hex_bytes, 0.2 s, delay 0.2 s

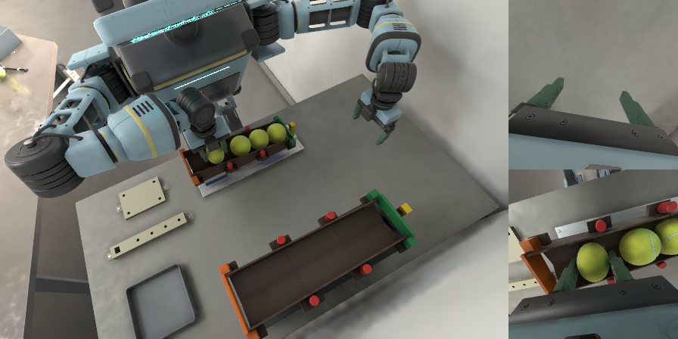R -168 664 405, 1 100 0, 89 -1 45, 53. L 311 683 488, 0 100 1, 45 1 -89, 104. Base. Camera 794, -6 89 46, 100 7 0

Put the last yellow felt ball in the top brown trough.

8008008008008008008918008008008008008000EC800800800
